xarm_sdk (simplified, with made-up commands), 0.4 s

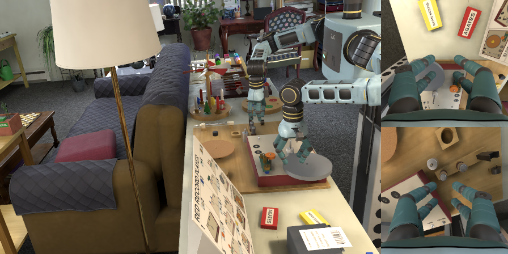R 385 -107 130, -1 0 -100, -42 -91 0, 27, tips 18 -22 131, 19 22 131, -19 21 131, -19 -21 131. L 341 357 181, -1 0 -100, 100 0 -1, 34, tips 18 25 131, 19 -25 131, -19 -25 131, -19 25 131. Base. Camera 589 1355 772, 6 -91 -42, -100 -2 -10
right.set_servo_cartesian([385.1, -106.9, 130.0, 179.9, 0.3, -25.0])
right.set_gripper_position(208)
right.move_thumb(18.5, -21.8, 131.3)
right.move_index(18.6, 21.7, 131.3)
right.move_middle(-18.6, 21.2, 131.3)
right.move_ring(-18.6, -21.4, 131.4)
left.set_servo_cartesian([341.2, 357.2, 180.9, -179.7, 0.1, 90.0])
left.set_gripper_position(256)
left.move_thumb(18.5, 25.0, 131.1)
left.move_index(18.6, -24.8, 130.8)
left.move_middle(-18.6, -25.5, 130.9)
left.move_ring(-18.6, 25.4, 131.0)
base.move(0.0, 0.0, 0.0)

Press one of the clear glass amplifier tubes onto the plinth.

right.set_servo_cartesian([383.8, -104.3, 118.1, 179.9, 0.4, -25.0])
right.set_gripper_position(207)
right.move_thumb(18.5, -22.1, 131.2)
right.move_index(18.6, 21.8, 131.2)
right.move_middle(-18.6, 21.3, 131.2)
right.move_ring(-18.6, -21.5, 131.3)
left.set_servo_cartesian([341.4, 357.3, 180.8, -179.6, 0.1, 90.0])
left.set_gripper_position(257)
left.move_thumb(18.5, 25.1, 130.8)
left.move_index(18.6, -24.8, 130.7)
left.move_middle(-18.6, -25.2, 130.8)
left.move_ring(-18.6, 25.3, 130.9)
